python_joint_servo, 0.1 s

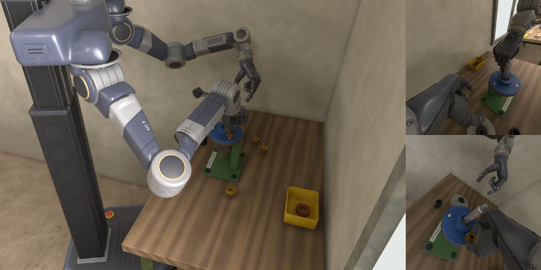R joints 48 62 -81 104 69 -67 -9, 463 -80 192, 0 0 -100, 52 85 0, 10, tips 15 28 124, 15 62 126, 7 45 63, -10 42 56, -22 42 51. L joints 30 60 -48 64 85 -90 -23, 540 108 226, -39 -29 -87, -59 80 0, 38, tips 15 -10 125, 15 -83 125, 6 -43 74, -10 -40 66, -21 -40 59. Torso joints 581. Base. Camera 248 -970 821, 11 81 -58, 99 -12 2
right.servo_j([0.835, 1.084, -1.417, 1.810, 1.208, -1.171, -0.151])
right.gripper.move(0.010)
right.move_thumb(0.015, 0.028, 0.124)
right.move_index(0.015, 0.062, 0.126)
right.move_middle(0.007, 0.045, 0.063)
right.move_ring(-0.010, 0.042, 0.056)
right.move_little(-0.022, 0.042, 0.051)
left.servo_j([0.525, 1.042, -0.838, 1.114, 1.487, -1.568, -0.396])
left.gripper.move(0.038)
left.move_thumb(0.015, -0.010, 0.125)
left.move_index(0.015, -0.083, 0.125)
left.move_middle(0.006, -0.043, 0.074)
left.move_ring(-0.010, -0.040, 0.066)
left.move_little(-0.021, -0.040, 0.059)
torso.move(0.581)
base.move(0.000, 0.000, 0.000)

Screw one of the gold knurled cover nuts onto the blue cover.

right.servo_j([0.835, 1.079, -1.419, 1.822, 1.170, -1.172, -0.093])
right.gripper.move(0.000)
right.move_thumb(0.016, 0.042, 0.120)
right.move_index(0.017, 0.048, 0.121)
right.move_ring(-0.011, 0.042, 0.056)
right.move_little(-0.021, 0.042, 0.051)
left.servo_j([0.524, 1.042, -0.838, 1.113, 1.487, -1.568, -0.396])
left.move_thumb(0.015, -0.011, 0.125)
left.move_ring(-0.010, -0.041, 0.066)
left.move_little(-0.022, -0.040, 0.058)
